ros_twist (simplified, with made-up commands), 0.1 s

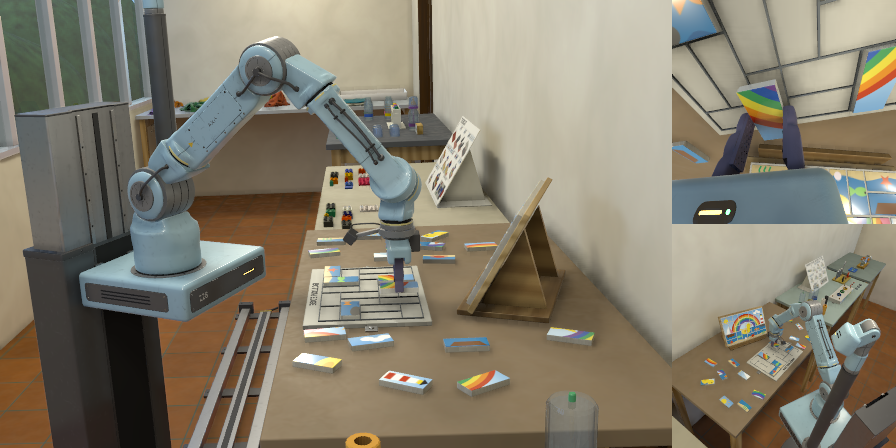R 604 22 49, 0 0 -100, -42 91 0, 34. Base. Camera 1148 -1311 532, -44 86 -25, 90 44 -4

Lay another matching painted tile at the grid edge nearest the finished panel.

twist: {linear: {x: -0.005, y: -0.001, z: -0.013}, angular: {x: 0.00, y: 0.00, z: 0.00}}
gripper: {position: 0.024}
cmd_vel: {linear: {x: 0.000, y: 0.000}, angular: {z: 0.00}}
